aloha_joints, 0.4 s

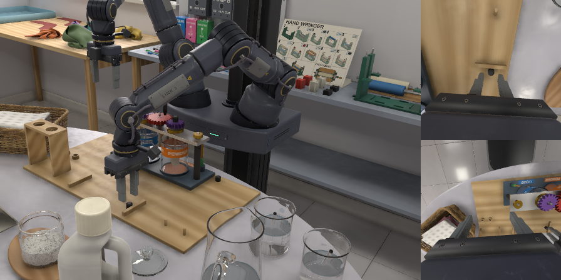R joints 14 9 22 111 -25 66 20, 382 -232 972, 0 0 -100, 1 100 0, 85. L joints -6 65 9 64 -32 60 -61, 603 88 782, 0 0 -100, 100 0 0, 31. Torso joints 462. Base. Camera 1292 821 1385, -75 -52 -41, -59 81 5
[-0.109, 1.126, 0.158, 1.110, -0.566, 1.053, -1.072, 0.28, 0.240, 0.154, 0.386, 1.935, -0.445, 1.152, 0.349, 0.77, 0.462, 0.000, 0.000, 0.000]

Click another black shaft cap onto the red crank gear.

[-0.106, 1.142, 0.156, 1.105, -0.568, 1.043, -1.072, 0.28, 0.240, 0.155, 0.386, 1.934, -0.445, 1.153, 0.349, 0.77, 0.462, 0.000, 0.000, 0.000]
